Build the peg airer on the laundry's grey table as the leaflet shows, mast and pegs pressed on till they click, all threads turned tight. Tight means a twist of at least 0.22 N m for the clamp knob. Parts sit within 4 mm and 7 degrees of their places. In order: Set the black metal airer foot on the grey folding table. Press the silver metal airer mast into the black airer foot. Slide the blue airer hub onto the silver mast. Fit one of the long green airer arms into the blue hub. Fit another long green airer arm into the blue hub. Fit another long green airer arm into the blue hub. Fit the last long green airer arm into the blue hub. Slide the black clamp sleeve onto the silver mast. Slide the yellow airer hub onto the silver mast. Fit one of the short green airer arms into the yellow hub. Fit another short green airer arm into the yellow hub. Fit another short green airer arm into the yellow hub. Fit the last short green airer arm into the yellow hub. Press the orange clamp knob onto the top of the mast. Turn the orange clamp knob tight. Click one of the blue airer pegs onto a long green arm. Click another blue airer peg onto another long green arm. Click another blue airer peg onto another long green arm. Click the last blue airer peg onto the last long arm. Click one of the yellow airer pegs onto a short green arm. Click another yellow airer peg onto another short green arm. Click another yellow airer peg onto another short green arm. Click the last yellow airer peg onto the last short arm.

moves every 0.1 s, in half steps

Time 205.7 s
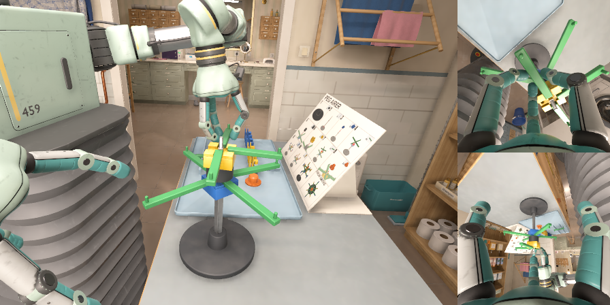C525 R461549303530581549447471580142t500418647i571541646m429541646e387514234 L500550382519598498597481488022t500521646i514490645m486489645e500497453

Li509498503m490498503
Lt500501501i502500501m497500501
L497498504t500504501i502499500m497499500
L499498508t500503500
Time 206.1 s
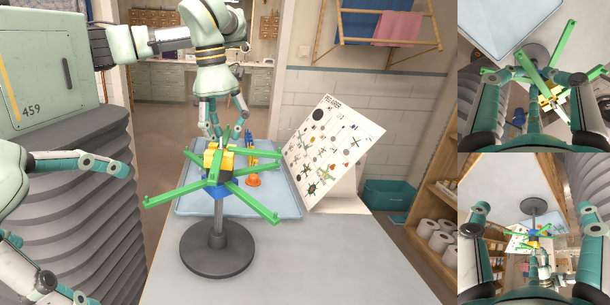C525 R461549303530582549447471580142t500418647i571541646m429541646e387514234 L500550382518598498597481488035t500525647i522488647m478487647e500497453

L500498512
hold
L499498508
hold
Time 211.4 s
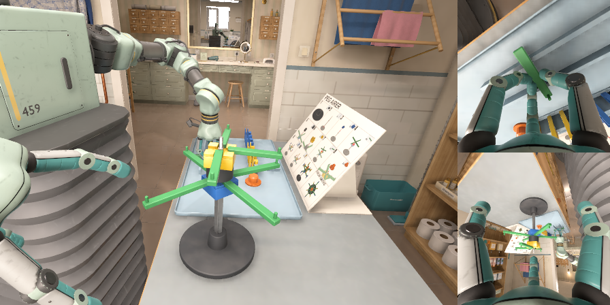C525 R461549303530582549447471580142t500418647i571541646m429541646e387514234 L487607472500599512499488599009t500519645i506493641m494493641e448520515

Lt500475486i481515484m519515484
Lm519515484
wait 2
L498476500
L498448500
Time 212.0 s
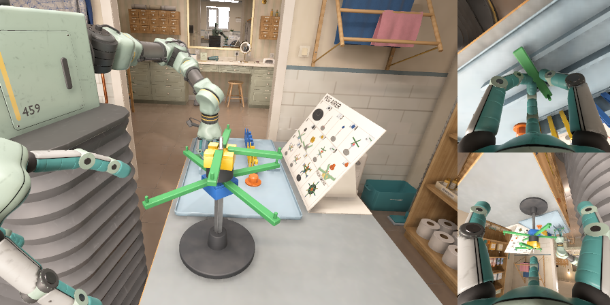C525 R461549303530582549447471580142t500418647i571541646m429541646e387514234 L487607472500599512499488599009t500518645i506493641m494493641e448520515

L500406502
L498374500500502500500
L496350489500510500500
L496342477500522500500
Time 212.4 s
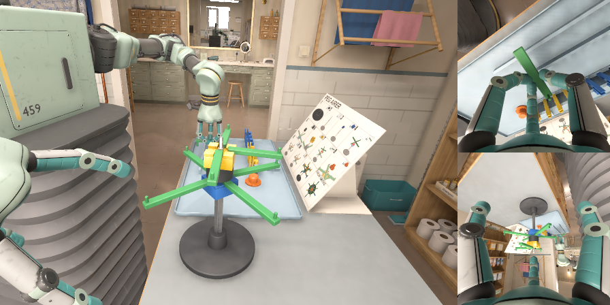C525 R461549303530582549447471580142t500418647i571541646m429541646e387514234 L488591472500599512500488599009t500518645i506493641m494493641e443515517

L494344454500542500500
L494352432500564498500
L492364405500586498500
Re502500498 L493378387500604498500e599464454
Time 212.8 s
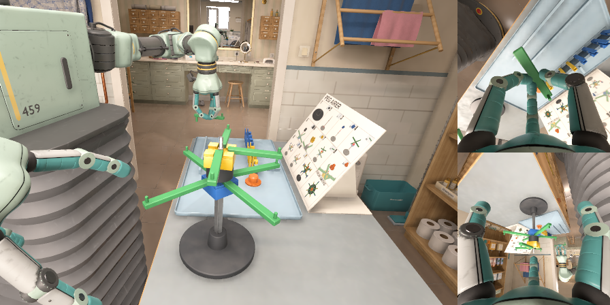C525 R461549303530582549447471580142t500418647i571541646m429541646e387514234 L487562461506599511533488594009t500518645i506493641m494493641e449512515

L491396375500616498500e612454440
L492410371500622498500e612442428
L490428368500626498500
L490438368500626498500
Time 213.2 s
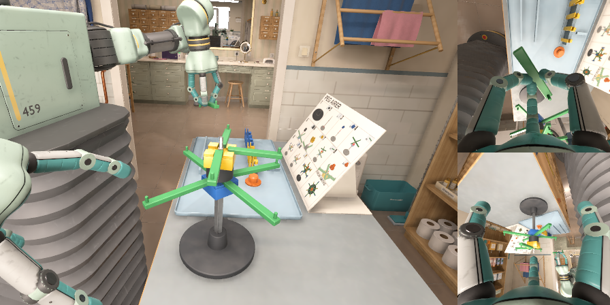C525 R461549303530582549447471580142t500418647i571541646m429541646e388514234 L486546439513599504586487549008t500518645i506493641m494493641e468504503

L491448366499626496500
L493456367499624496500
L493466367498624498500
L492472369498626498500
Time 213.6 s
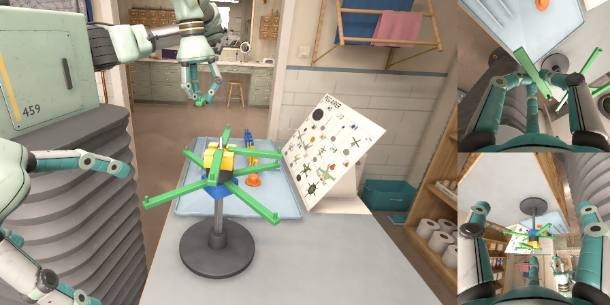C525 R461549303530582549447471580142t500418647i571541646m429541646e387514234 L485538415514599494596485476008t500518645i506493641m494493641e484496486

L492480369498626498500
L494486369498626498500
L495494367498626498500
L494502369498624498500
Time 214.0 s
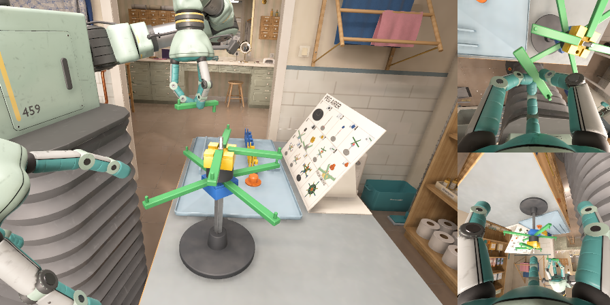C525 R461549303530582549447471580142t500418647i571541646m429541646e387514234 L484536391507599486552484416008t500518645i506493641m494493641e495492466

L495514379498614498500
L496524396497600495500
L496534428496572497500
L497536459498544498500
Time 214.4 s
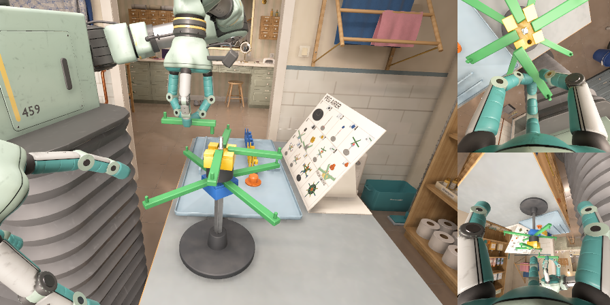C525 R461549303530582549447471580142t500418647i571541646m429541646e387514234 L483539372499599483494483402008t500518645i506493641m494493641e500493449

L497526483
hold
hold
L499498504498500500500
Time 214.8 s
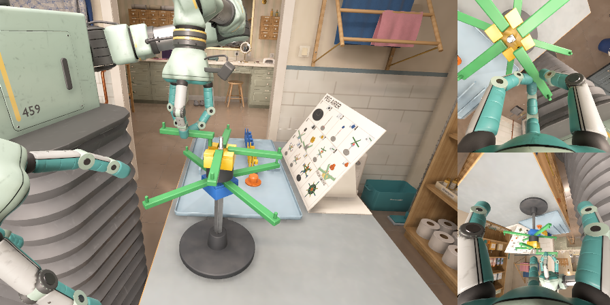C525 R461549303530582549447471580142t500418647i571541646m429541646e387514234 L482543369497599484485483402008t500518645i506493641m494493641e501495446

hold
hold
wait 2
L497498504
L497498506
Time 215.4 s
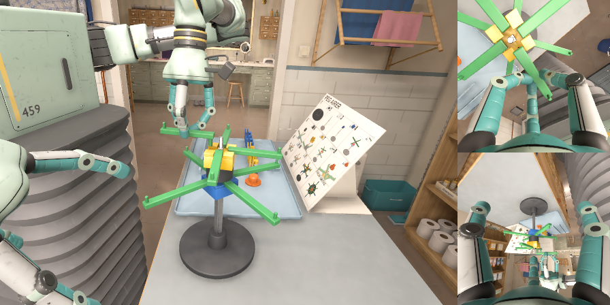C525 R461549303530582549447471580142t500418647i571541646m429541646e387514234 L483543369497599483485483403008t500518645i506493641m494493641e501495447

hold
hold
hold
L498502502498496500500
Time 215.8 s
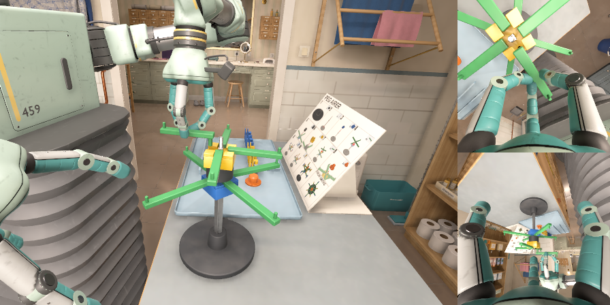C525 R461549303530582549447471580142t500418647i571541646m429541646e387514234 L482543370497598483485483403008t500518645i506493641m494493641e501495447

L498508500498492500500
L498510500498492500500
L498512502
L498512502
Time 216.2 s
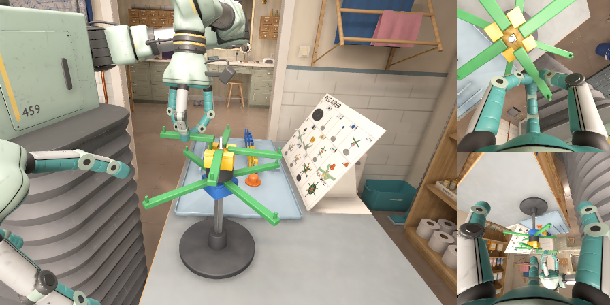C525 R461549303530582549447471580142t500418647i571541646m429541646e387514234 L483545369498598482489482402008t500518645i506493641m494493641e501497447

L500514502
L500510502
hold
hold
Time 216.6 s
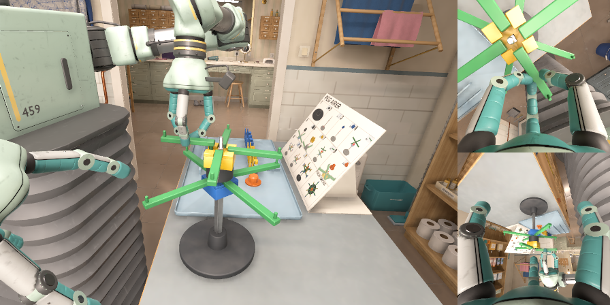C525 R461549303530582549447471580142t500418647i571541646m429541646e387514234 L483547369498598482489482402008t500518645i506493641m494493641e502498447

hold
L497506504
L497512504
L497516504
L500512502t500476487i482514485m519514485
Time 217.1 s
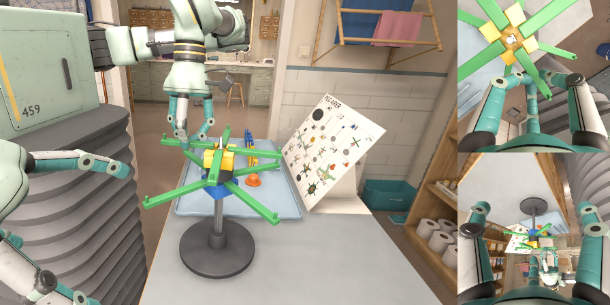C525 R461549303530581549447471580142t500418647i571541646m429541646e387514234 L483549369498598482489482402008t500518645i506493641m494493641e502499447

Lt500482491i488510491m512510491
Lt500495498i503502501m498502501
Lt500504501i513496505m487496505
L497498504t500505501i515495505m485495505
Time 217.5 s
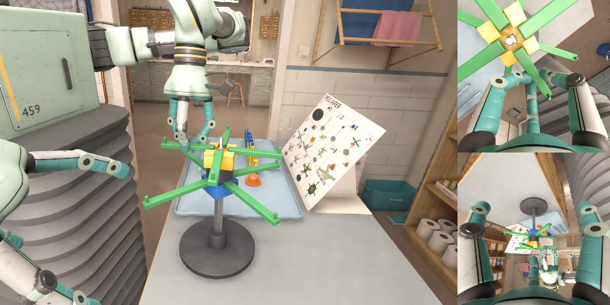C525 R461549303530581549447471580142t500418647i571541646m429541646e387514234 L483550369498598482489482402013t500520646i508491643m492491643e502500447

Lt500505501i516495505m484495505
Li510498502m491498502
Lt500501500i503500500m498500500
Lt500504500i502499499m497499499
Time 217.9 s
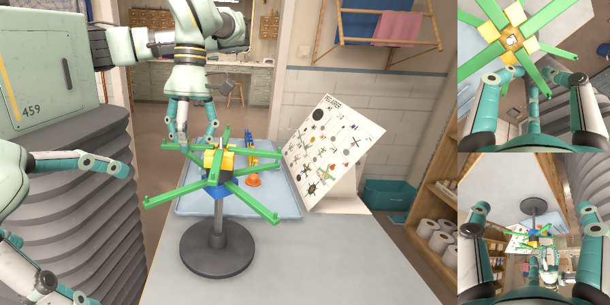C525 R461549303530582549447471580142t500418647i571541646m429541646e387514234 L483550369498598482489482402034t500524647i523487647m478487647e502500447

L493498503t500503500i501499500
L489498502m498498500
L489498502m499499500
hold
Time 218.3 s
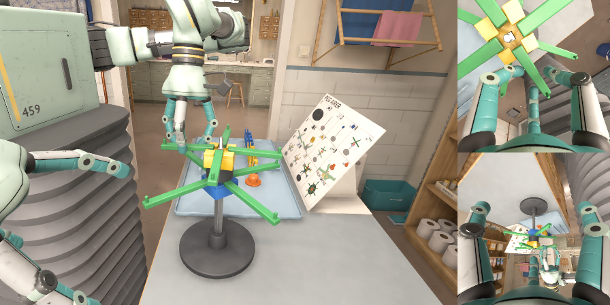C525 R461549303530581549447471580142t500418647i571541646m429541646e387514234 L482550369498598482489482402039t500527647i524487647m476486646e502500447

hold
hold
L497478508
L498460514
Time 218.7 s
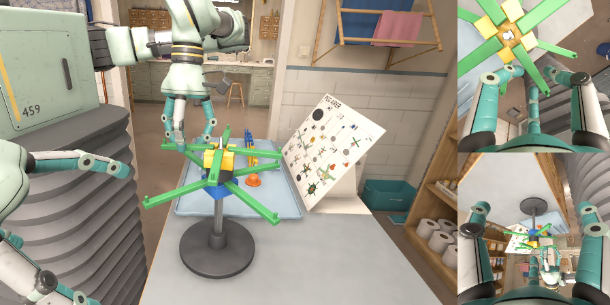C525 R461549303530582549447471580142t500418647i571541646m429541646e387514234 L481549369498598482489482402039t500527647i524487647m476486646e502500447

L495452532
L489460553502498500500t500504500i503498500m497498500
L484478591504496501500
L487498622506496499500
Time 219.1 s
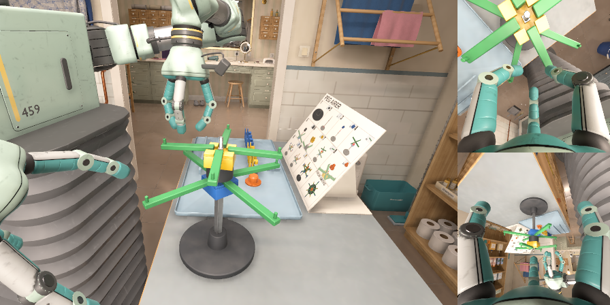C525 R461549303530581550447471580142t500418647i571541646m429541646e387514234 L480543380499599483490483402044t500531647i526485647m474485646e499495455

L495520645506496499500
L508536652508496499500
L525550646510494502500
L541560639510494502500
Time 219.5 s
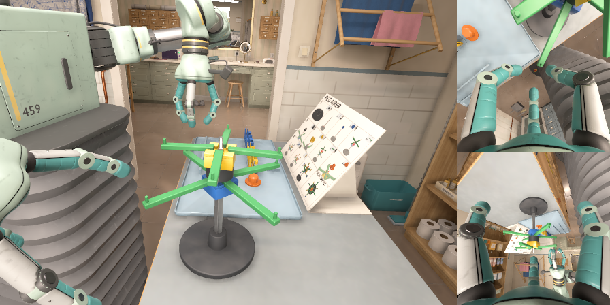C525 R461549303530581549447471580142t500418647i571541646m429541646e387514234 L483549406499599487493487401046t500531647i527485647m473484646e489499479

L559568628510494500500
L573574616510494500500
L586580602510494500500
L594586591510496500500
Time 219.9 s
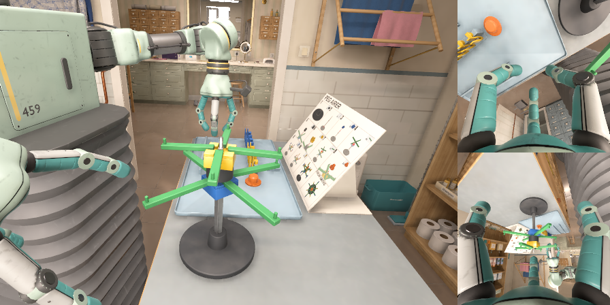C525 R461549303530582549447471580142t500418647i571541646m429541646e387514234 L496563425499600493497493400046t500531647i527485647m473484646e477507496

L602592577509496497500
L606596565509496497500
L609602551509496497500
L605606539507496497500
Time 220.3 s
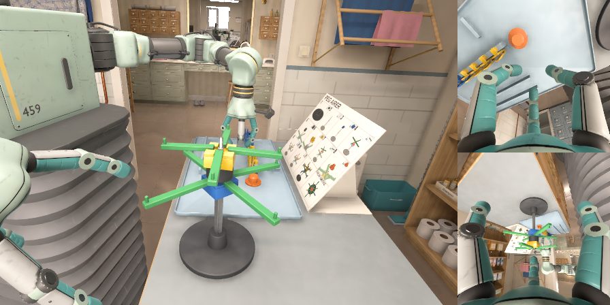C525 R461549303530582549447471580142t500418647i571541646m429541646e387514234 L515580437499600497499497400046t500531647i527485647m473484646e476513497

L589608524505498497500
L569602514503498496500
L542584505
L522562500
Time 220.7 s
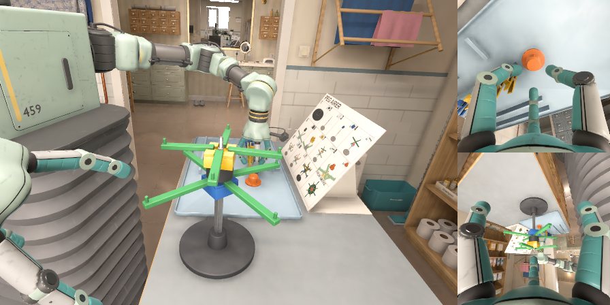C525 R461549303530582549447471580142t500418647i571541646m429541646e387514234 L526597439499600499500499400046t500531647i527485647m473484646e481520492

L507534497
L500514498500500498500
hold
hold
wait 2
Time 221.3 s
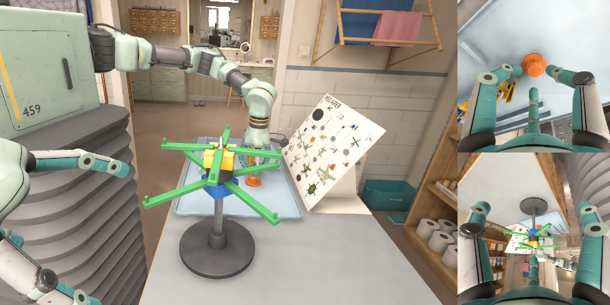C525 R461549303530582549447471580142t500418647i571541646m429541646e387514234 L527601439500600500500500400046t500531647i527485647m473484646e482523490

L498496498
L499496496
hold
hold
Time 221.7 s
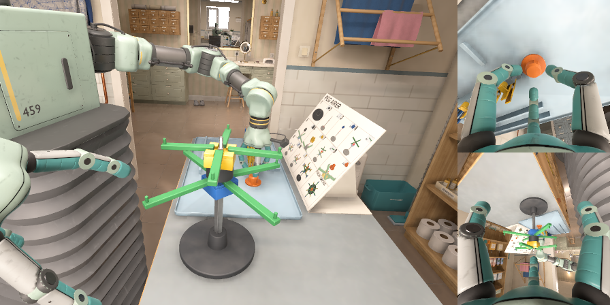C525 R461549303530582549447471580142t500418647i571541646m429541646e387514234 L527601439500600499500499400046t500531647i527485647m473484646e482523490

hold
L498508502
L498518502
L498528502
L498532500
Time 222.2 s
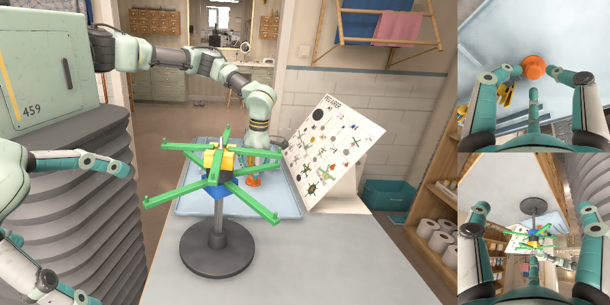C525 R461549303530582549447471580142t500418647i571541646m429541646e387514234 L527603439500600499500499400046t500531647i527485647m473484646e482524490

L498532500
L498526500
L498516500
hold
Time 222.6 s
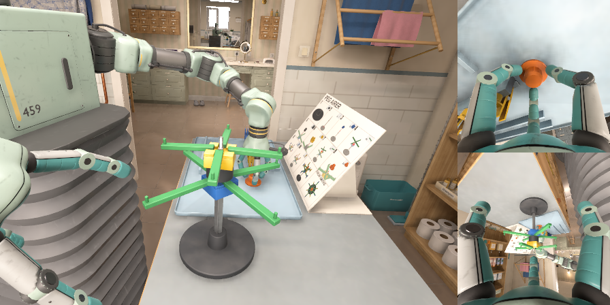C525 R461549303530582549447471580142t500418647i571541646m429541646e387514234 L527609439500600499500499400046t500531647i527485647m473484646e482527489

hold
L498498502t500496500i495502500m503502500
Lt500495500i495503500m504503500
Lt500495500i495503500
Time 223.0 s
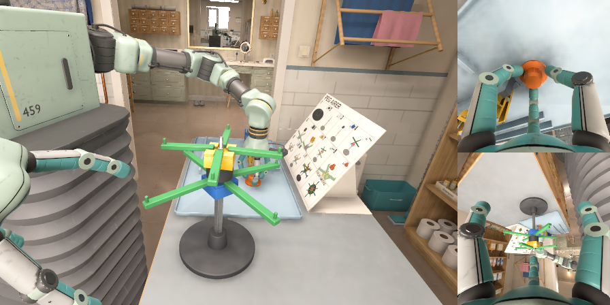C525 R461549303530582549447471580142t500418647i571541646m429541646e387514234 L527609439500600499500499400041t500528647i524486647m475485646e482527489

Lt500495500i495503500m504502500
Lt500495500i495503500m504502500
Lt500495500i495503500m504502500
Lt500495500i495503499m504502500
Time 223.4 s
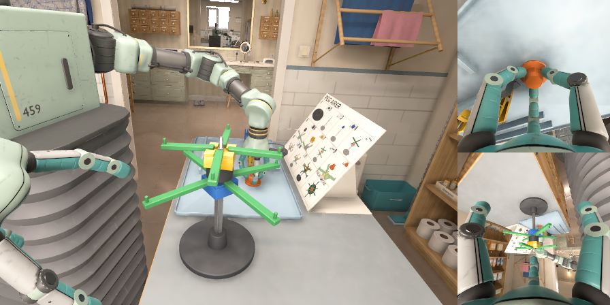C525 R461549303530582549447471580142t500418647i571541646m429541646e387514234 L527609439500600499500499400030t500523647i519489648m479488647e482527489

Lt500497499i495503498m503502499
Lt500493496i489506494m509506495
Lt500488494i483510491m515509492
Lt500487494i483510491m517509492
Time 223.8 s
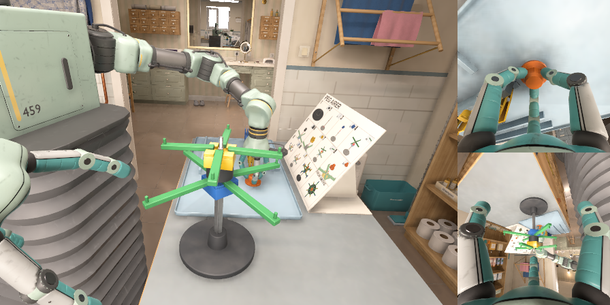C525 R461549303530582549447471580142t500418647i571541646m429541646e387514234 L527609439500600499500499400028t500522646i518490647m480489646e482527489

hold
hold
L498474500m515508493
L498448500
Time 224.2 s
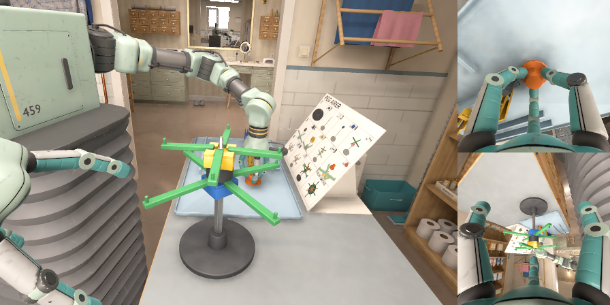C525 R461549303530582549447471580142t500418647i571541646m429541646e387514234 L527607439500600499500499400027t500521646i518490647m480489646e482527489

L498408500
L496378499500496500500
L493354491500486500500
L489346480500472502500
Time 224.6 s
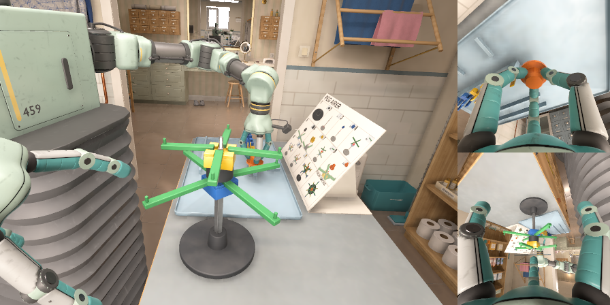C525 R461549303530582549447471580142t500418647i571541646m429541646e387514234 L527586438501600499505499400027t500521646i518490647m480489646e481518491

L484346461500452502500
L479350446502432502500
L472360428502410500500
L466372415502394500500
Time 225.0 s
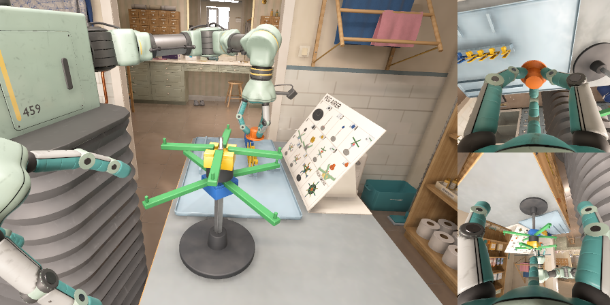C525 R461549303530582549447471580142t500418647i571541646m429541646e387514234 L523561428500600500546500411027t500521646i518490647m480489646e484507488

L463388408500384500500
L462402406500378502500
L464418406500376502500
L464430406500376502500
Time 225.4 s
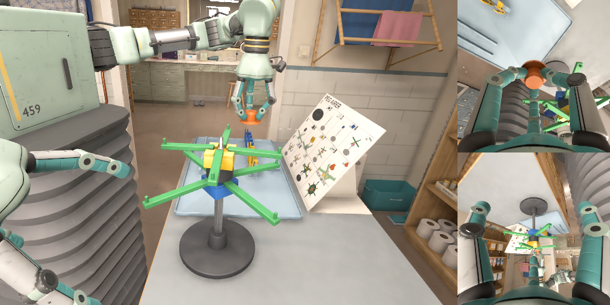C525 R461549303530582549447471580142t500418647i571541646m429541646e387514234 L517545411500600500594500465027t500521646i518490647m480489646e491501477

L464438406500378500500
L462446406500378500500m516507493
L462452406500378500500
L462460404500376502500
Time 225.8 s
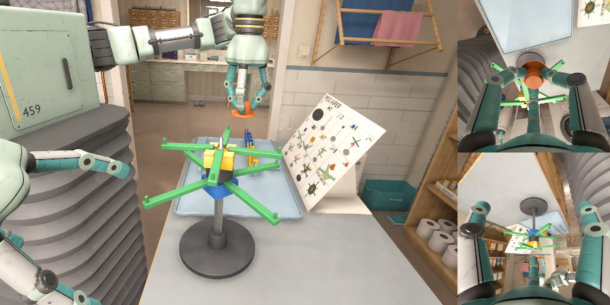C525 R461549303530582549447471580142t500418647i571541646m429541646e387514234 L511536397500600500596500528027t500521646i518490647m480489646e497498462

L462466406500376502500
L464474406500378500500
L463480408500378500500e519494404
L463488410500380500500e512486409
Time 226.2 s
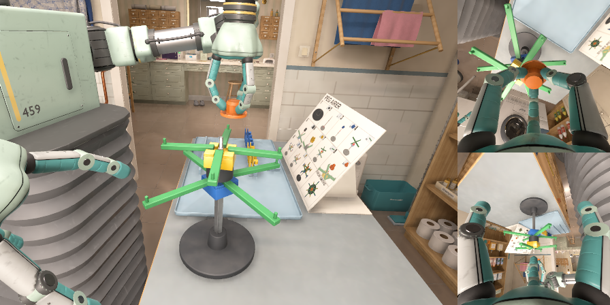C525 R461549303530582549447471580142t500418647i571541646m429541646e387514234 L504531378500600501544500590027t500521646i518490647m480489646e502498445

L467498419500392500500e507488422
L471508432500408500500e505498434
L480520454500436500500e506514456
L486528473498460500500e505524472
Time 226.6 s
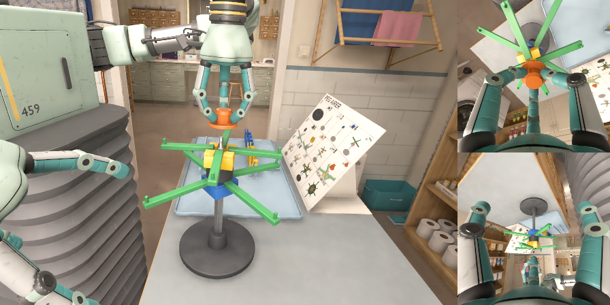C525 R461549303530581549447471580142t500418647i571541646m429541646e387514234 L500533366499600501495499600027t500521646i518490647m480489646e503497433

L493522491498480500500
hold
L498502502
hold
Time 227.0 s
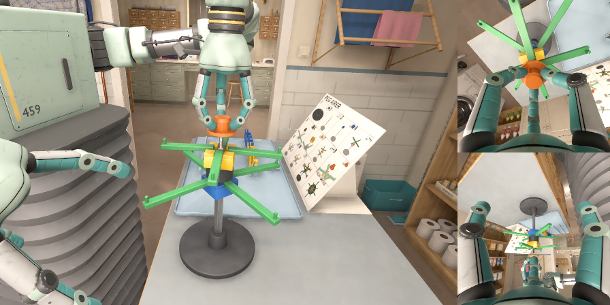C525 R461549303530582549447471580142t500418647i571541646m429541646e387514234 L499536365499600500489500599027t500521646i518490647m480489646e503500432

hold
hold
hold
L499498506
hold
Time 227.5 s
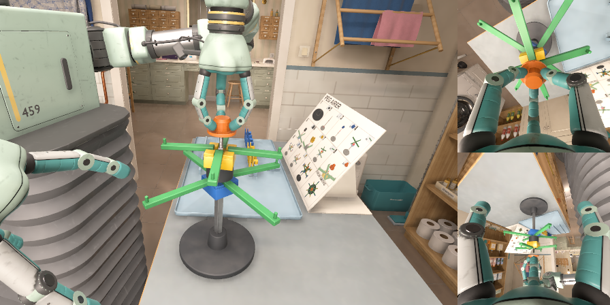C525 R461549303530581549447471580142t500418647i571541646m429541646e387514234 L499536365499600500489500599027t500521646i518490647m480489646e503500432

hold
L497496506
hold
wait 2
L497506504
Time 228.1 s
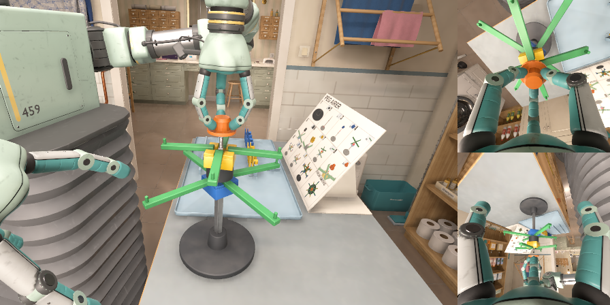C525 R461549303530581549447471580142t500418647i571541646m429541646e387514234 L499536366499600500489500599027t500521646i518490647m480489646e503500432

L495514503
L495520503
L498518502
hold
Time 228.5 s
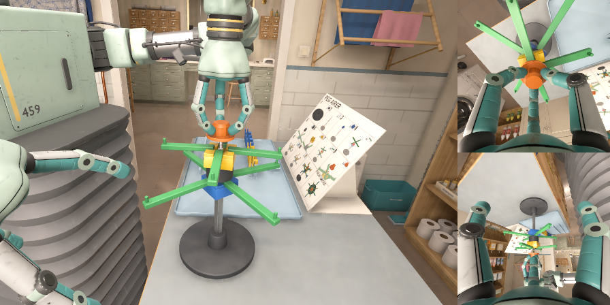C525 R461549303530582549447471580142t500418647i571541646m429541646e387514234 L499538366499600500489500599027t500521646i518490647m480489646e504502432

hold
hold
L497498504
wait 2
L497502504
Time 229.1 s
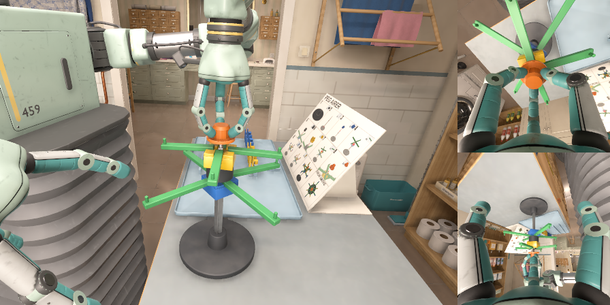C525 R461549303530581549447471580142t500418647i571541646m429541646e387514234 L499540366499600500489500599027t500521646i518490647m480489646e504503432

L497508504
L497510504
L500512502
L500512502
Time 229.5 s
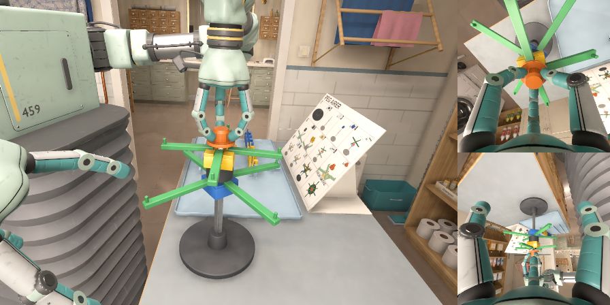C525 R461549303530582549447471580142t500418647i571541646m429541646e387514234 L499542366499600500489500599027t500521646i518490647m480489646e504504432

L498510502
L497506504
hold
L497500504
hold
L497498504
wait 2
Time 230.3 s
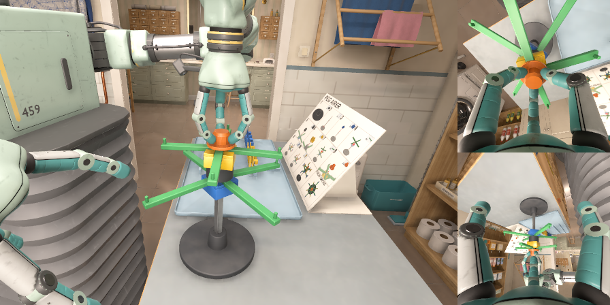C525 R461549303530581549447471580142t500418647i571541646m429541646e387514234 L499543366499600500489500599027t500521646i518490647m480489646e504505433

hold
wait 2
L497498504500542500500
L497498504500586500500
L497498504500618500500
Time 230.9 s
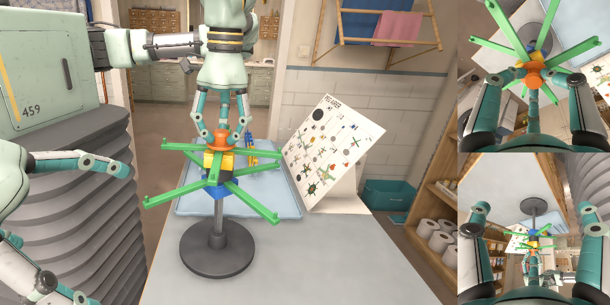C525 R461549303530581549447471580142t500418647i571541646m429541646e387514234 L499543366499600500519500598027t500521646i518489647m480489646e504503433

L497498504500626500500
L498498502500628500500
L498498502500628500500
L497498504500628500500t500490496i486509493m514506494
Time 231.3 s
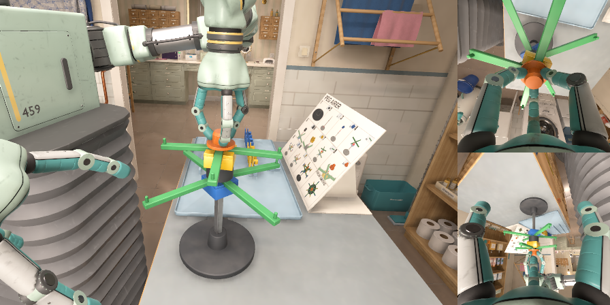C525 R461549303530582549447471580142t500418647i571541646m429541646e387514234 L499543366500600501582500557027t500521646i518489647m480489646e503497434

L497498504500628502500
L497498504500628502500t500489496i485510492m515507493e495480503
L497498504498628502500t500488495i484510491m516507492
L497498504498628502500
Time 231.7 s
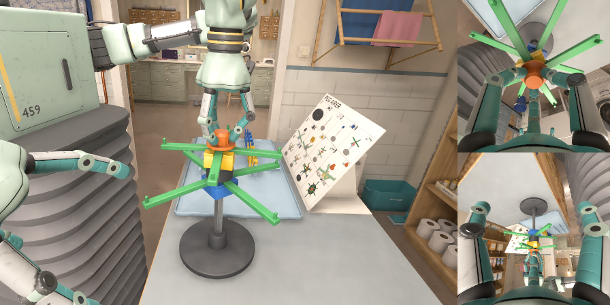C525 R461549303530582549447471580142t500418647i571541646m429541646e387514234 L499543366499600501599501484027t500521646i518490647m480489646e502493435

L497498504498628500500
L498498502500628500500
L498498502500628500500
L498498502500628500500
